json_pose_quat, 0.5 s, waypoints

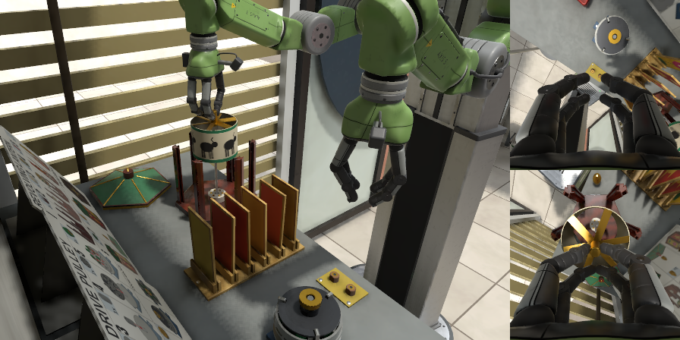R 532 -167 260, -1 -1 -100, 72 69 -1, 10, tips 18 -12 146, 18 14 146, -18 7 144, -18 -6 144. L 454 300 285, 0 0 -100, 71 -70 0, 15, tips 18 16 147, 18 -15 146, -18 -15 147, -18 15 147. Base. Camera 841 677 610, -40 -77 -50, -89 46 1
{"right": {"position": [0.532, -0.167, 0.260], "rotation": [0.001, -0.392, -0.920, 0.006], "gripper": 0.010, "thumb": [0.018, -0.012, 0.146], "index": [0.018, 0.014, 0.146], "middle": [-0.018, 0.007, 0.144], "ring": [-0.018, -0.006, 0.144]}, "left": {"position": [0.454, 0.300, 0.285], "rotation": [0.001, 0.922, 0.387, -0.001], "gripper": 0.015, "thumb": [0.018, 0.016, 0.147], "index": [0.018, -0.015, 0.146], "middle": [-0.018, -0.015, 0.147], "ring": [-0.018, 0.015, 0.147]}, "base": [0.000, 0.000, 0.000]}

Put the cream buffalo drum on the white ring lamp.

{"right": {"position": [0.533, -0.168, 0.175], "rotation": [0.000, -0.392, -0.920, 0.005], "gripper": 0.000, "thumb": [0.018, -0.003, 0.142], "index": [0.018, 0.000, 0.141], "middle": [-0.018, 0.001, 0.141], "ring": [-0.018, 0.000, 0.141]}, "left": {"position": [0.454, 0.299, 0.285], "gripper": 0.016, "index": [0.018, -0.016, 0.146], "middle": [-0.018, -0.016, 0.147], "ring": [-0.018, 0.016, 0.147]}}
